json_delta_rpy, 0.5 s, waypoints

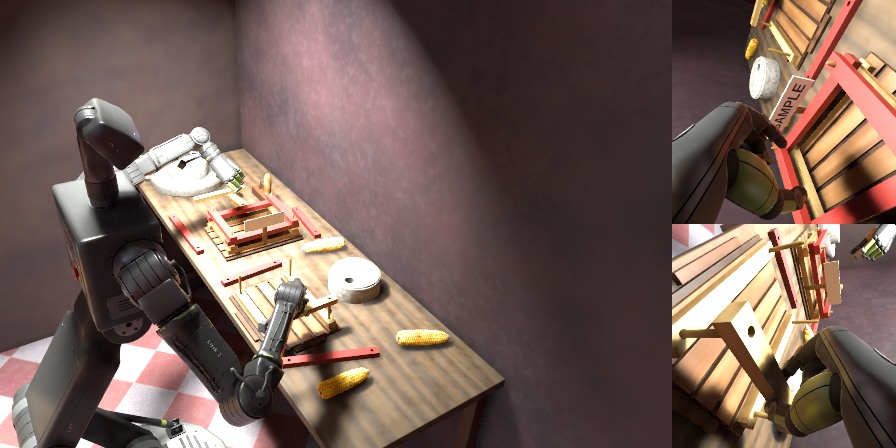R 465 -116 109, 60 3 -80, -2 100 2, 12, tips 16 27 124, 16 63 126, 7 45 63, -10 43 56, -21 40 53. L 537 476 179, 50 0 -87, -1 100 0, 30, tips 15 -16 124, 15 -78 125, 6 -44 74, -10 -40 66, -21 -39 59. Base. Camera -165 -1171 1175, 48 70 -53, 84 -54 5

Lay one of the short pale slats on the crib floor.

{"right": {"position": {"x": 0.2, "y": -1.0, "z": -54.8}, "rotation": {"roll": -0.2, "pitch": -0.1, "yaw": -0.3}, "grip": 0.00, "thumb": {"thumb_x": 0.9, "thumb_y": 10.9, "thumb_z": -2.9}, "index": {"index_x": 1.6, "index_y": -10.6, "index_z": -3.3}, "middle": {"middle_x": 0.0, "middle_y": -0.5, "middle_z": 0.6}, "ring": {"ring_x": -0.1, "ring_y": 0.1, "ring_z": -0.4}, "little": {"little_x": 0.2, "little_y": 0.7, "little_z": 0.1}}, "left": {"position": {"x": 0.0, "y": 0.3, "z": -0.1}, "rotation": {"roll": 0.0, "pitch": 0.5, "yaw": 0.7}, "thumb": {"thumb_x": 0.1, "thumb_y": 0.7, "thumb_z": 0.0}, "index": {"index_x": 0.0, "index_y": -0.1, "index_z": 0.0}, "middle": {"middle_x": 0.0, "middle_y": 0.0, "middle_z": 0.1}, "ring": {"ring_x": 0.0, "ring_y": 0.1, "ring_z": 0.0}, "little": {"little_x": 0.3, "little_y": 0.0, "little_z": 0.1}}, "base": {"forward": 0.0, "left": 0.5, "turn_left": 0.0}}
